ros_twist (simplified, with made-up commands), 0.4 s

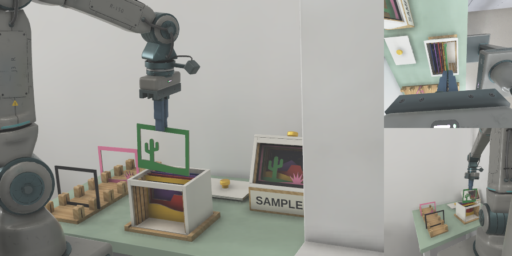R 378 -143 1115, 0 7 -100, -100 0 0, 2. Base. Camera -742 -831 1420, 85 46 -23, 46 -88 -7

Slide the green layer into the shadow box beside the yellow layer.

twist: {linear: {x: 0.000, y: -0.004, z: -0.020}, angular: {x: 0.03, y: 0.00, z: -0.02}}
gripper: {position: 0.000}
cmd_vel: {linear: {x: 0.000, y: 0.000}, angular: {z: 0.000}}
